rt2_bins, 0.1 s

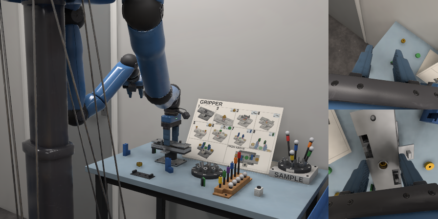R 525 139 99, 0 0 -100, -97 -26 0, 59. L 467 325 296, 52 48 -70, 68 -73 0, 41. Base. Camera -596 -1072 549, 65 73 -18, 75 -66 1

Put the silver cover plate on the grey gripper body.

0 128 128 126 128 128 128 127 128 128 128 128 128 128 143 128 128 128
